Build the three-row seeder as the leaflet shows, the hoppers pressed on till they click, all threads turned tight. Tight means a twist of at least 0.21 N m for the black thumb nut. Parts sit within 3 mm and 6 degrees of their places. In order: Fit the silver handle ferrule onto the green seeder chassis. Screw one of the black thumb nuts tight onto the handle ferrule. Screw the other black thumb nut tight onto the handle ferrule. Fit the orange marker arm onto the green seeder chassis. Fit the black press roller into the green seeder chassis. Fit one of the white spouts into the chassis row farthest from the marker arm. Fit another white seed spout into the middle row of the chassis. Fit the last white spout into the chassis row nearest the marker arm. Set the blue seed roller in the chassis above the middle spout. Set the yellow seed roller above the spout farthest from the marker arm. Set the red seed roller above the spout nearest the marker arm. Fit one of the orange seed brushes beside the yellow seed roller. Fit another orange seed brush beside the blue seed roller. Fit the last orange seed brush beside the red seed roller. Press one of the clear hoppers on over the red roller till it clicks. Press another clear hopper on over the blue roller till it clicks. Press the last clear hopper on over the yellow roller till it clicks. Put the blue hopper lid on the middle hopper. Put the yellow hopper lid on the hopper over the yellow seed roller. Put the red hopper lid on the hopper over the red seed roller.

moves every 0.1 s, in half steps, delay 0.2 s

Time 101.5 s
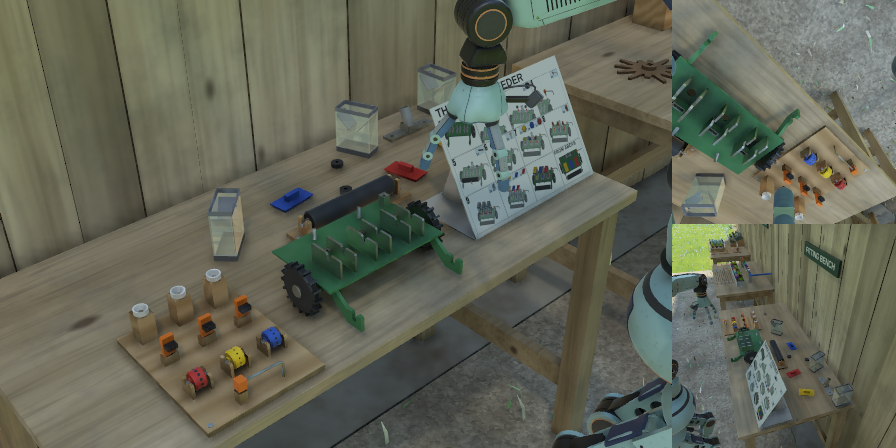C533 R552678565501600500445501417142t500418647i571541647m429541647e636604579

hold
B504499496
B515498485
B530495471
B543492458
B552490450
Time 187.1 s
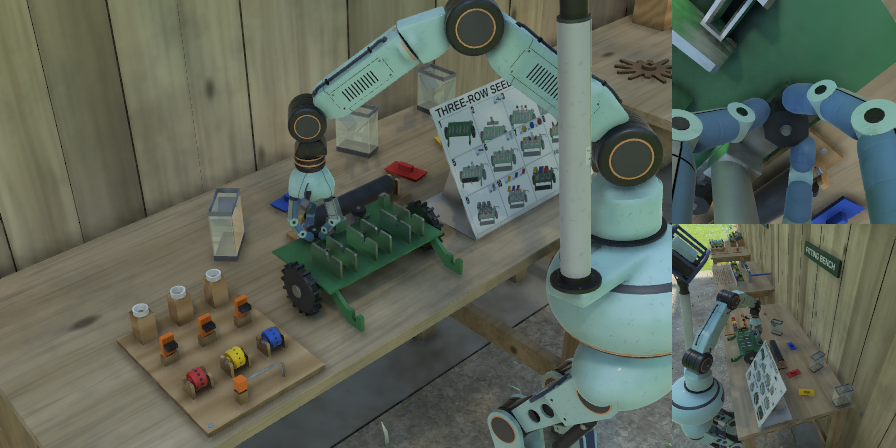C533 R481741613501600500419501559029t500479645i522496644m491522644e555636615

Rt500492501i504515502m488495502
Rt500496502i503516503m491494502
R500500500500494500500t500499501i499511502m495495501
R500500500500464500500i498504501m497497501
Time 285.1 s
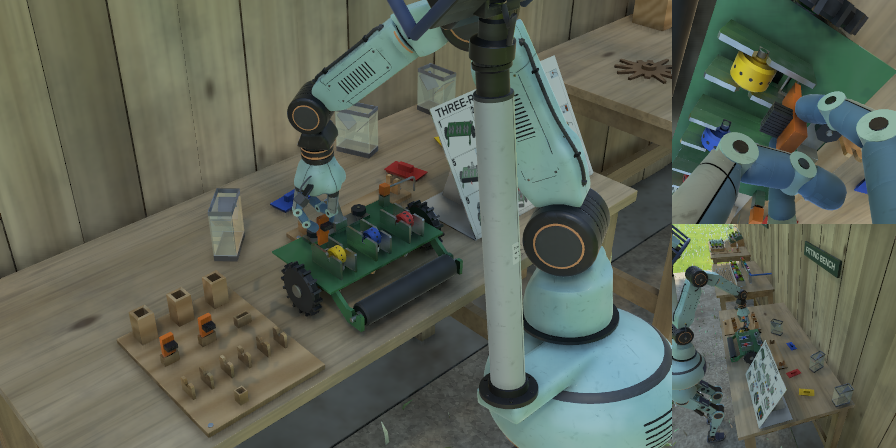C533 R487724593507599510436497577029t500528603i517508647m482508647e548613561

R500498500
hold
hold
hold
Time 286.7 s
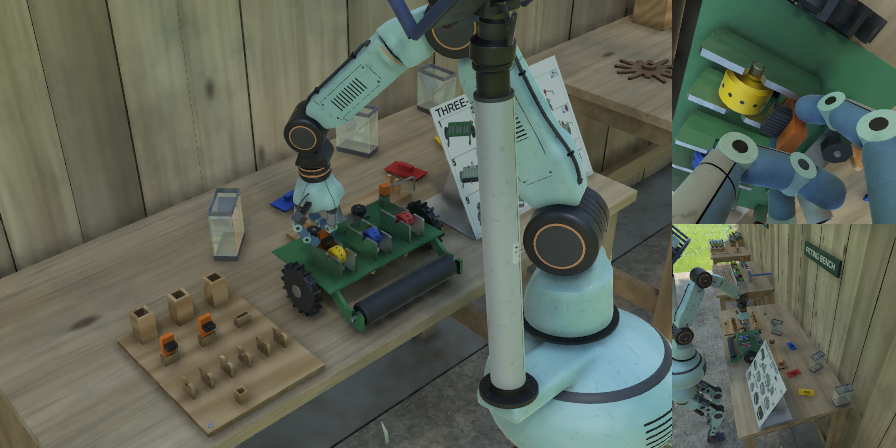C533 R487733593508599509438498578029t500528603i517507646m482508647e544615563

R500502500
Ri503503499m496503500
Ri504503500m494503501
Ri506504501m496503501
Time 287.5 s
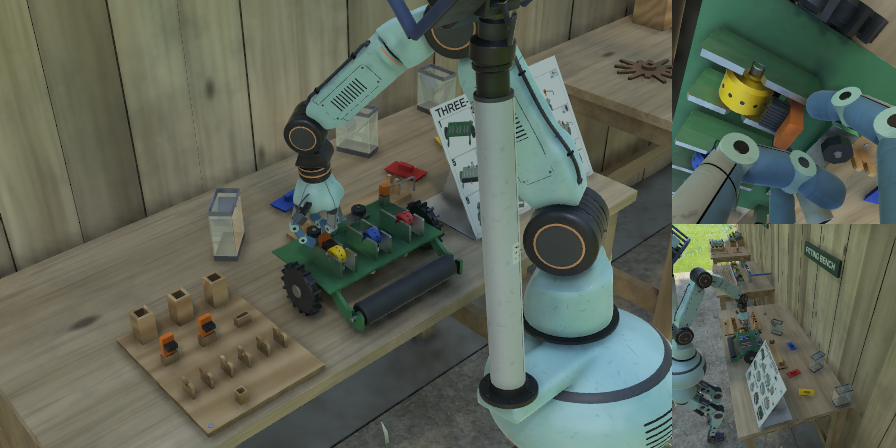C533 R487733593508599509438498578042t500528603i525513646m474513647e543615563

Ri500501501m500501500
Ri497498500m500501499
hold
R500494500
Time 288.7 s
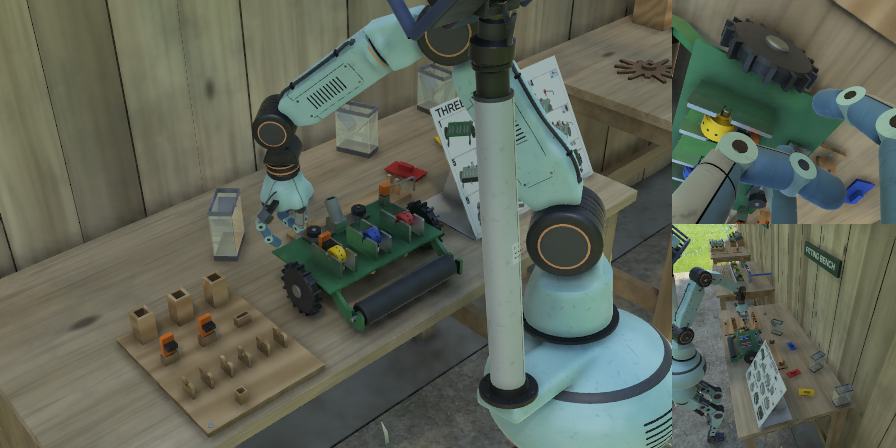C533 R466727578504600509437496578043t500528603i526515647m474515647e536618558

R392538420499498509500
R392538420499498509500
R410534430497498508500
R431526448497500508500
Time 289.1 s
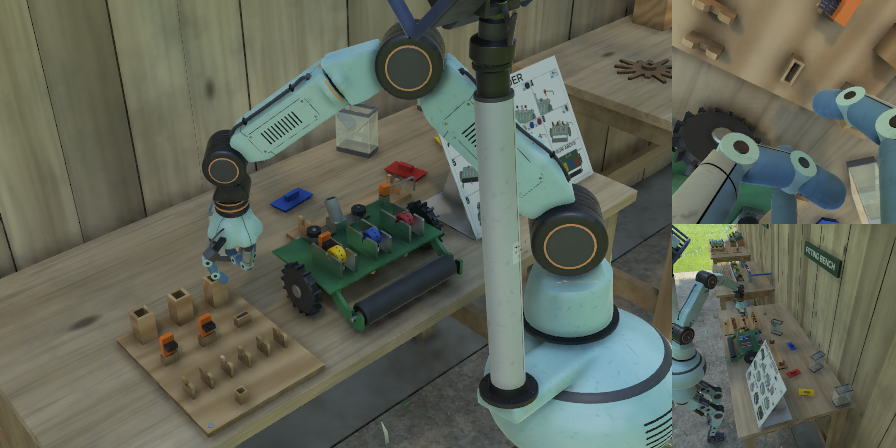C533 R443735561499600507436494577043t500528603i526515647m474515647e519631552

R461514472
hold
R500500500
hold
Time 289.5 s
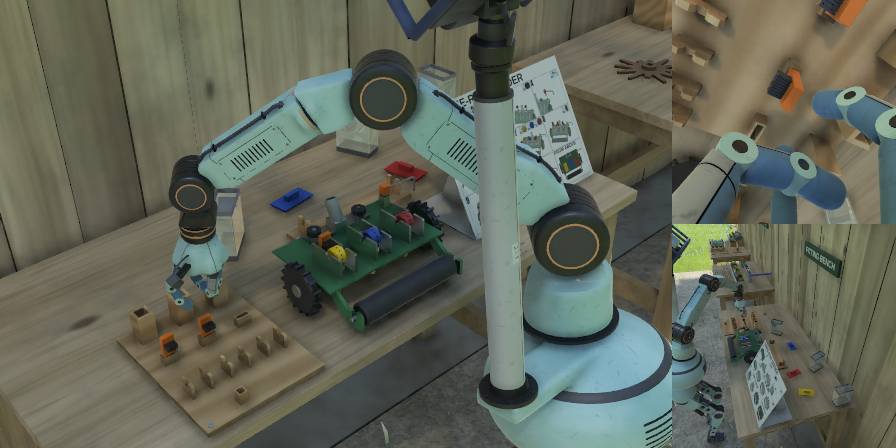C533 R433738554496600506436493577043t500528603i526515647m474515647e513637549

hold
hold
R500524500500498500500
R501546498500496500500
R501552498
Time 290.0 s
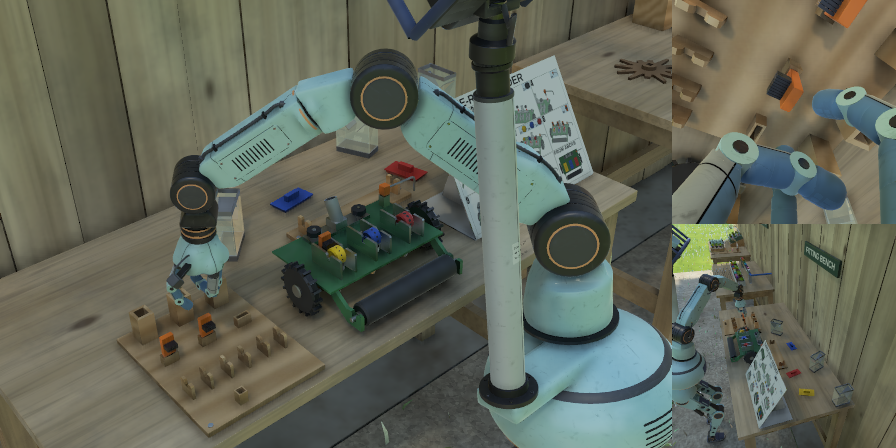C533 R433739554495600506436492577043t500528603i526515647m474515647e513637549

R503546500
R502526501
R500508500
hold
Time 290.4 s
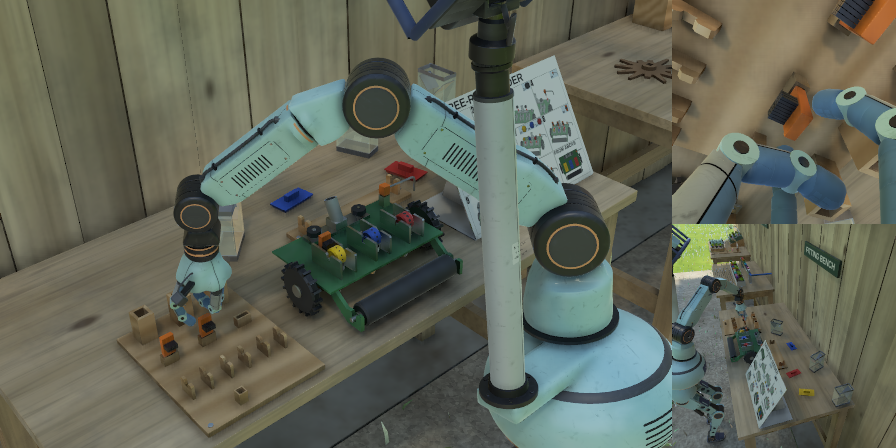C533 R434749554496600506435493576043t500528603i526515647m474515647e510641549

hold
Ri496498501m503498501
hold
Ri496497501m504498501
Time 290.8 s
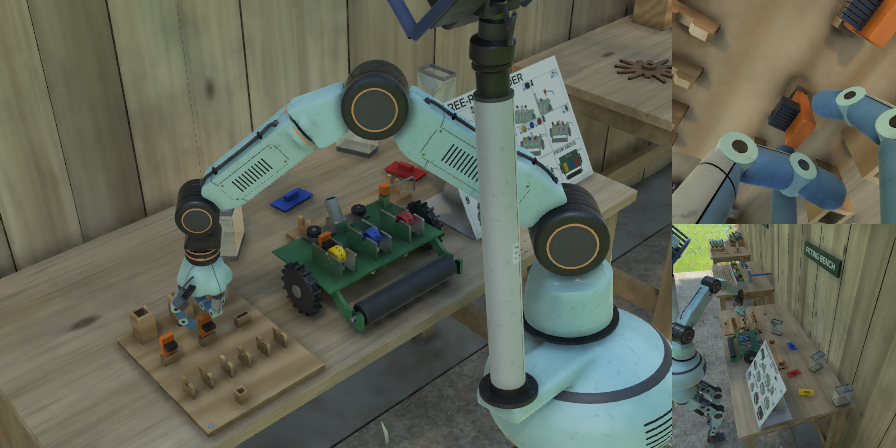C533 R434750554495600506435492576042t500528603i526515647m475515647e510641549

Ri495497499m505497500
Ri494496498m505497499
Ri495497499m505497499
hold
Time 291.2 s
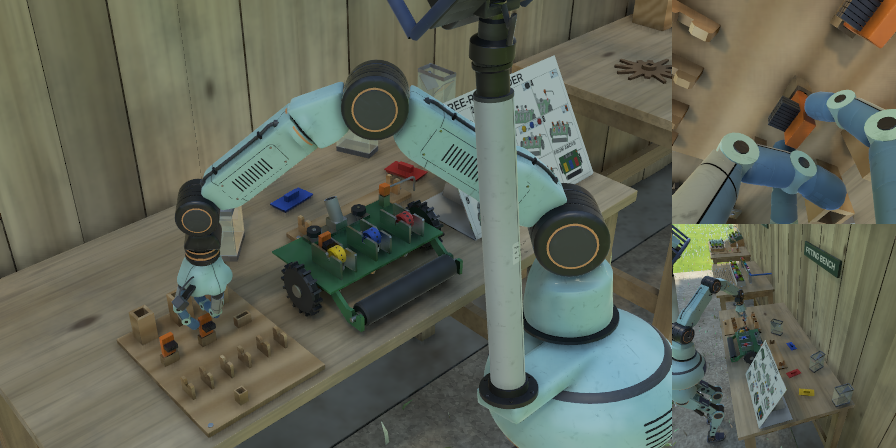C533 R434749554495600506435492576033t500528603i519511647m480511647e510641549

Ri496498500m505497499
Ri494498499m506497499
Ri493497498m507497498
Ri492497497m508497497
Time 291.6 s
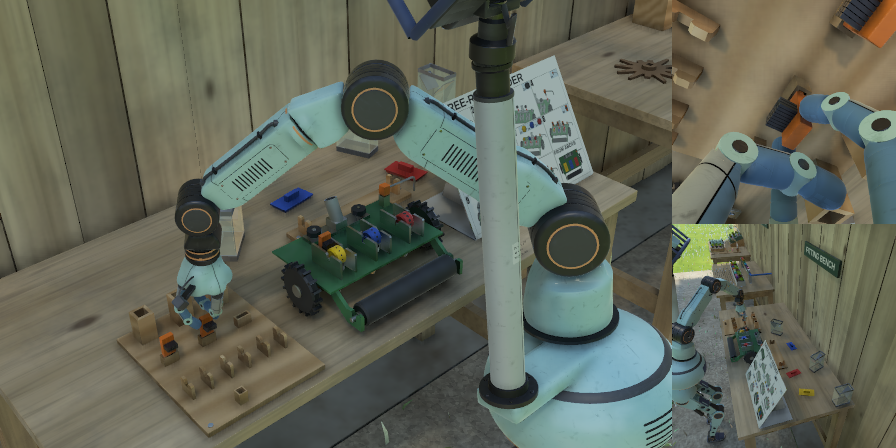C533 R433749554495600506435492576030t500528603i518510648m482510648e510641549

Ri492498497
R500496500i492499497m508497497
R500474500
R502446501
R513432509
R529432521
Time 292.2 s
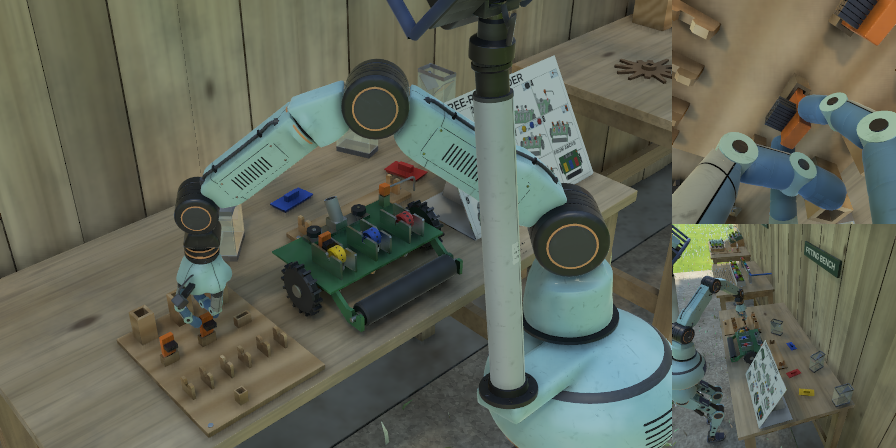C533 R433745554495600506435492576030t500528603i518509647m482509647e512638549

R556438545
R581446565
R595446573500500497500
R595450573
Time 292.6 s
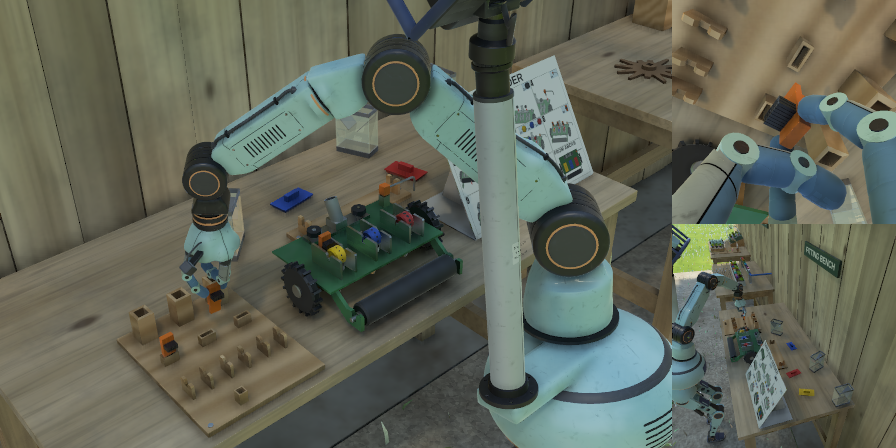C533 R443731561495600506435492576030t500528603i518509647m482509647e525626553

R595450573499500494500
R595450573
R596448576
R597450577501500496500
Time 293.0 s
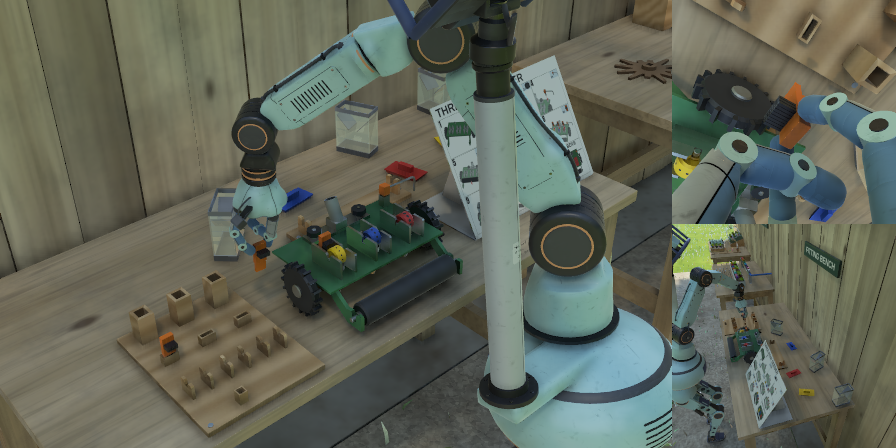C533 R464720577497600505435494576030t500528603i518509647m482509647e543614558

R601464579499500494500
R601484579
R599508578501502496500
R595528573501502496500
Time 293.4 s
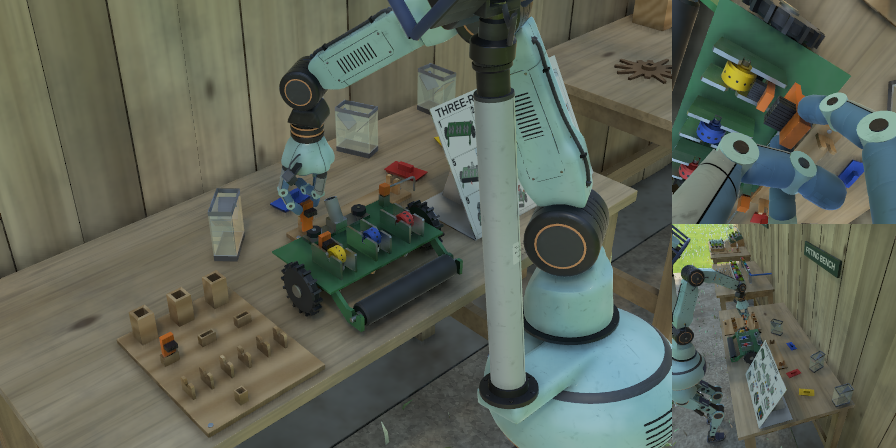C533 R486711593498600504435496576030t500528603i518509647m482509647e558608559

R569544554
R538550532
R517534514
R505512503
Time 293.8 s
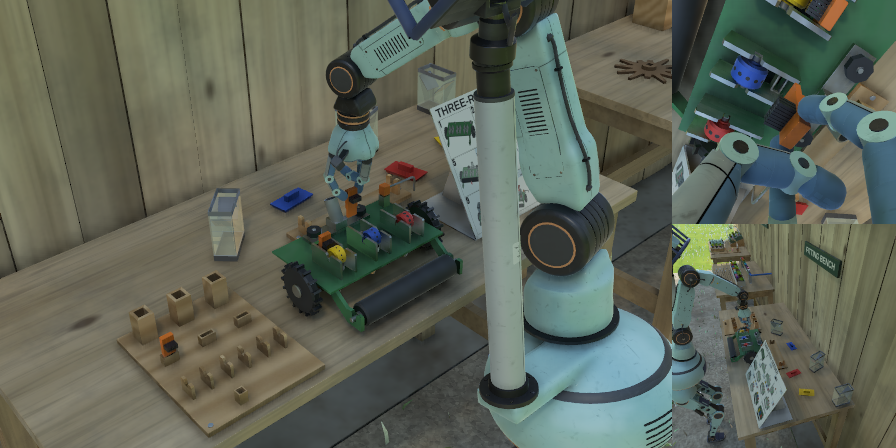C533 R504718606499600503435497576030t500528603i518509647m482509647e561608561

hold
hold
hold
hold
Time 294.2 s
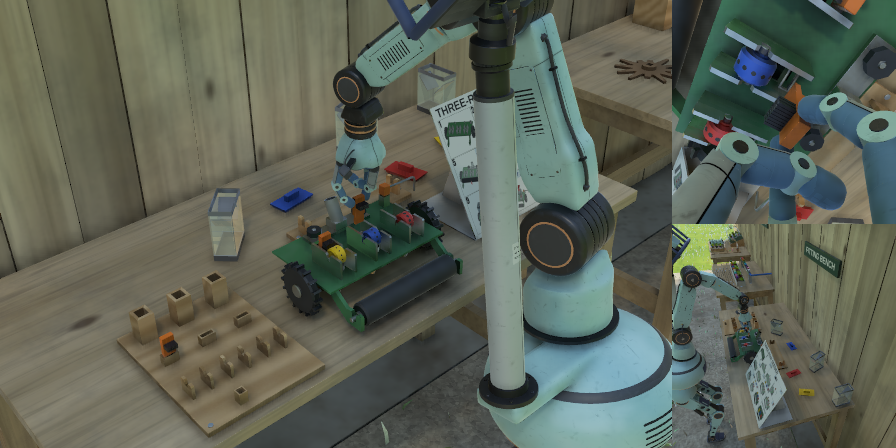C533 R505721607500600504435497576030t500528603i518509647m482509647e561608562

hold
R499498502
hold
hold
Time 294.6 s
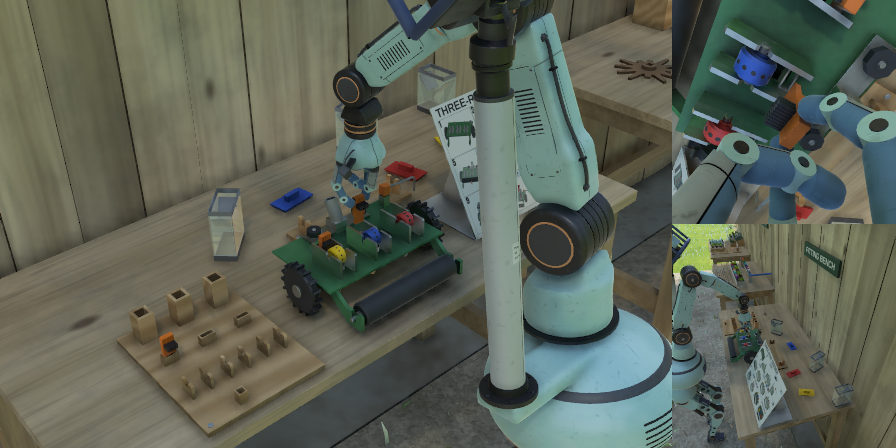C533 R505721607500600504435497576030t500528603i518509647m482509647e561608562

hold
R501522498500494497500
R501542498500490497500
R500534500
R500514500
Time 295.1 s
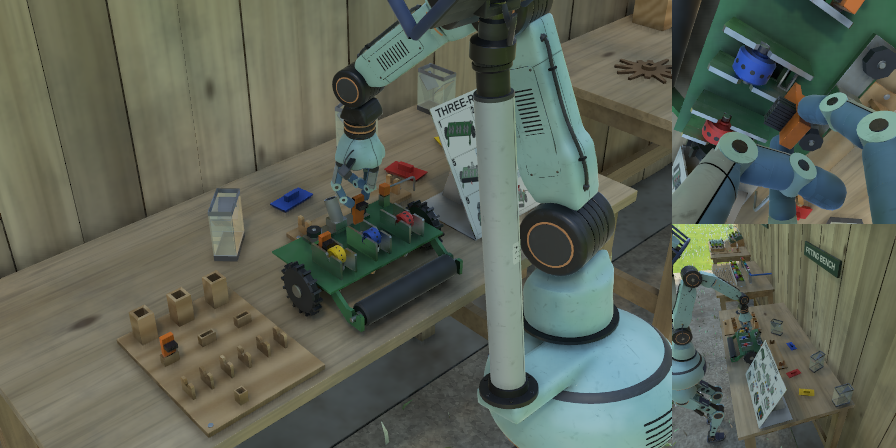C533 R505724607501600504433498574030t500528603i518509647m482509647e558609564

R503512500
R500518500
R500526500
R500530500
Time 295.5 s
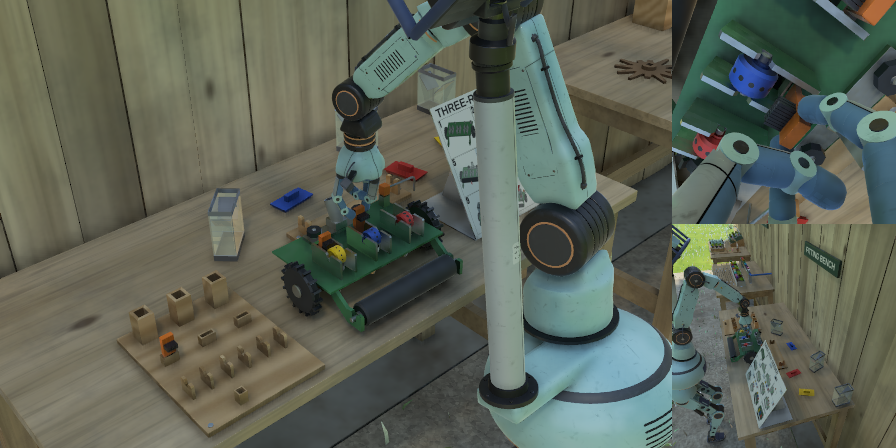C533 R505728607501600504432498573030t500528603i518509647m482509647e557610565

R500520500
hold
hold
Ri504502499m496502499
